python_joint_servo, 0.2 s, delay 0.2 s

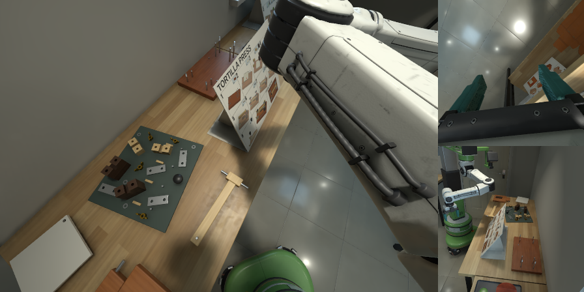R joints -4 88 101 111 -84 -81 -108, 576 -312 141, 0 0 -100, 0 100 0, 94. Torso joints 499. Base. Head -17 63. Camera 502 176 540, 43 -13 -89, -30 -96 0
arm.servo_j([-0.067, 1.538, 1.754, 1.941, -1.474, -1.412, -1.884])
arm.gripper.move(0.094)
torso.move(0.499)
base.move(0.000, 0.000, 0.000)
head.move(-0.300, 1.100)

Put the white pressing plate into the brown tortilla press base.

arm.servo_j([-0.068, 1.539, 1.754, 1.942, -1.474, -1.412, -1.884])
base.move(0.005, 0.018, 0.103)
head.move(-0.298, 1.100)
